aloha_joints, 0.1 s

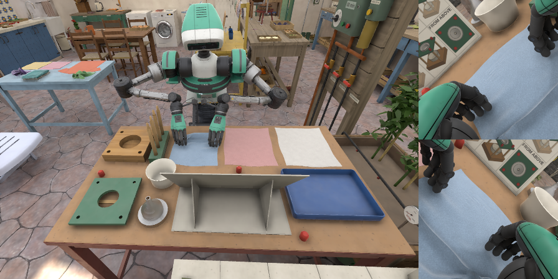R joints 88 59 -86 133 -139 72 -110, 471 -107 26, 5 2 -100, 98 20 5, 64, tips 15 7 125, 21 86 125, 4 86 125, -12 87 122, -27 85 110. L joints 67 45 -65 128 37 -79 59, 483 54 26, 4 -6 -100, -96 27 -5, 64, tips 15 -8 125, 21 -86 126, 4 -87 125, -12 -86 122, -28 -89 109. Torso joints 163. Base. Camera 1293 76 696, -77 -4 -63, -3 100 -3
[1.177, 0.791, -1.132, 2.225, 0.638, -1.385, 1.024, 0.67, 0.015, -0.008, 0.125, 0.021, -0.086, 0.126, 0.004, -0.087, 0.125, -0.012, -0.086, 0.122, -0.028, -0.089, 0.109, 1.531, 1.023, -1.493, 2.327, -2.420, 1.252, -1.925, 0.67, 0.015, 0.007, 0.125, 0.021, 0.086, 0.125, 0.004, 0.086, 0.125, -0.012, 0.087, 0.122, -0.027, 0.085, 0.110, 0.163, 0.000, 0.000, 0.000]

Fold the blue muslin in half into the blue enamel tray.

[1.163, 0.789, -1.143, 2.217, 0.616, -1.370, 1.026, 0.67, 0.015, -0.008, 0.125, 0.021, -0.086, 0.126, 0.004, -0.086, 0.125, -0.012, -0.087, 0.122, -0.028, -0.089, 0.109, 1.515, 1.022, -1.504, 2.321, -2.446, 1.240, -1.918, 0.67, 0.015, 0.007, 0.124, 0.021, 0.087, 0.125, 0.004, 0.086, 0.126, -0.012, 0.086, 0.122, -0.028, 0.089, 0.109, 0.163, 0.000, 0.000, 0.000]
